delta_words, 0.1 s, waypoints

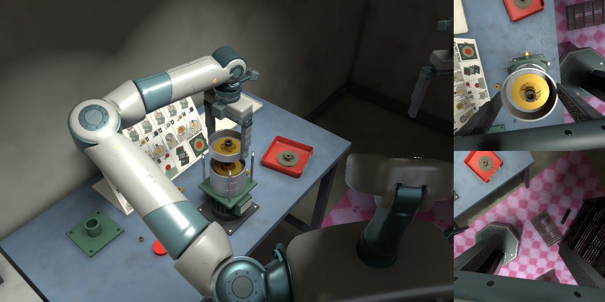R 548 669 854, 0 100 1, 99 0 14, 128. L 2 794 855, 0 100 1, 76 1 -65, 110. Base. Camera 1088, 0 69 72, 100 0 0

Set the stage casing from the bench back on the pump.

R right 0 tipaway 0 L left 1 down 20 away 1 tipaway 0 close 10 B500500500
